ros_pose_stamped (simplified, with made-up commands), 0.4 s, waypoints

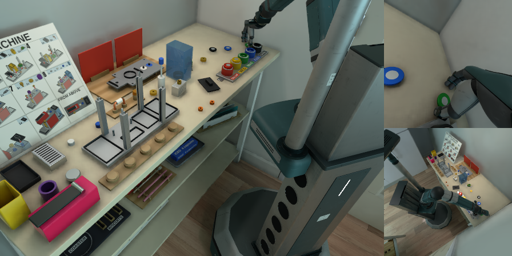R 683 -77 855, 0 0 -100, 99 -15 0, 57, tips 15 11 124, 24 83 125, 7 83 126. Base. Camera -496 670 1471, 69 -29 -66, -33 -94 7
pose: {position: {x: 0.6826, y: -0.0774, z: 0.8554}, orientation: {x: -0.758, y: -0.653, z: 0.000, w: 0.000}}
gripper: {position: 0.0571}
thumb: {thumb_x: 0.0155, thumb_y: 0.0112, thumb_z: 0.1244}
index: {index_x: 0.0240, index_y: 0.0833, index_z: 0.1254}
middle: {middle_x: 0.0066, middle_y: 0.0832, middle_z: 0.1255}
base: {forward: 0.0000, left: 0.0000, turn_left: 0.000}

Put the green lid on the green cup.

pose: {position: {x: 0.6833, y: -0.0854, z: 0.8554}, orientation: {x: -0.760, y: -0.650, z: 0.000, w: 0.000}}
gripper: {position: 0.0474}
thumb: {thumb_x: 0.0155, thumb_y: 0.0183, thumb_z: 0.1244}
index: {index_x: 0.0239, index_y: 0.0781, index_z: 0.1254}
middle: {middle_x: 0.0066, middle_y: 0.0772, middle_z: 0.1255}
